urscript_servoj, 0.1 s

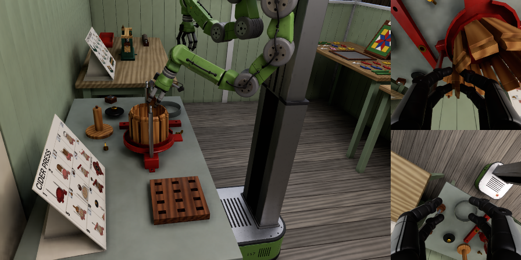R joints 62 -26 87 57 106 163 -78, 258 -531 332, 0 0 -100, -53 85 0, 50, tips 18 -33 147, 18 33 147, -18 33 146, -18 -32 146. L joints -34 -10 31 87 141 100 76, 495 -39 207, 43 -12 -89, 27 96 0, 9, tips 18 11 146, 18 -13 146, -18 -12 146, -18 12 146. Torso joints 829. Base. Camera 591 1223 765, -20 -85 -48, -98 20 6
servoj([1.0811, -0.4551, 1.5143, 0.9984, 1.8513, 2.8529, -1.3592]) # right
rq_move(154) # right
set_thumb([0.018, -0.033, 0.147]) # right
set_index([0.018, 0.033, 0.147]) # right
set_middle([-0.018, 0.033, 0.146]) # right
set_ring([-0.018, -0.032, 0.146]) # right
servoj([-0.5907, -0.1720, 0.5487, 1.5253, 2.4632, 1.7471, 1.3302]) # left
rq_move(237) # left
set_thumb([0.018, 0.011, 0.146]) # left
set_index([0.018, -0.013, 0.146]) # left
set_middle([-0.018, -0.012, 0.146]) # left
set_ring([-0.018, 0.012, 0.146]) # left
set_torso([0.829])
set_base([0.000, 0.000, 0.0000])

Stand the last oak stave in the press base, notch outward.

servoj([-0.5909, -0.1676, 0.5361, 1.5173, 2.4730, 1.7239, 1.3422]) # left
rq_move(255) # left
set_thumb([0.018, 0.000, 0.142]) # left
set_index([0.018, 0.003, 0.139]) # left
set_middle([-0.018, 0.003, 0.139]) # left
set_ring([-0.018, -0.003, 0.140]) # left
set_base([0.000, 0.000, -0.0001])
